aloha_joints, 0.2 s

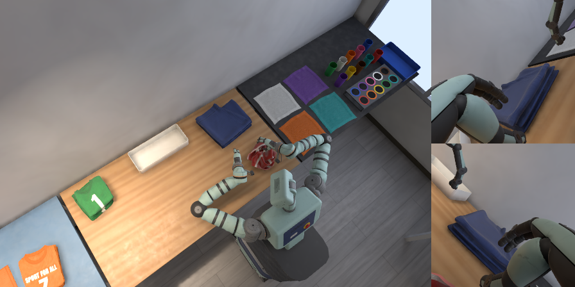R joints 78 76 -30 142 79 -94 99, 523 -141 934, 37 20 -91, 89 21 41, 47, tips 13 10 104, 18 69 105, 4 69 105. L joints 97 61 -51 131 72 -88 99, 546 32 936, 33 -27 -91, -84 35 -41, 46, tips 13 -10 105, 18 -69 105, 4 -69 105. Torso joints 81. Base. Camera 128 586 2662, 30 -26 -92, -56 -83 5
[1.689, 1.072, -0.883, 2.292, 1.262, -1.537, 1.720, 0.57, 0.013, -0.010, 0.105, 0.018, -0.069, 0.105, 0.004, -0.069, 0.105, 1.369, 1.322, -0.529, 2.480, 1.379, -1.636, 1.733, 0.58, 0.013, 0.010, 0.104, 0.018, 0.069, 0.105, 0.004, 0.069, 0.105, 0.081, 0.000, 0.000, 0.000]

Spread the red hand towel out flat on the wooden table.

[1.686, 1.075, -0.882, 2.292, 1.260, -1.532, 1.716, 0.57, 0.013, -0.009, 0.105, 0.018, -0.069, 0.105, 0.004, -0.068, 0.105, 1.373, 1.317, -0.533, 2.478, 1.379, -1.640, 1.735, 0.59, 0.013, 0.010, 0.104, 0.018, 0.069, 0.105, 0.004, 0.069, 0.105, 0.081, -0.015, -0.040, -0.021]
